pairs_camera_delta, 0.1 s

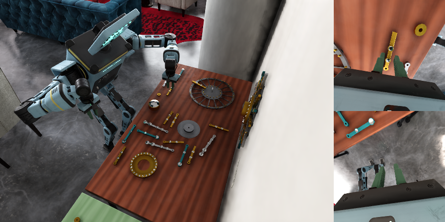R -416 23 1223, 1 67 74, -58 61 -55, 26. L 27 -180 1620, 2 67 74, -91 -30 29, 26. Base. Camera 1120, 0 -67 -74

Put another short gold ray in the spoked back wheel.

L: position x=+0 y=+13 z=+15 rotation rx=-0.4 ry=-0.6 rz=-0.4
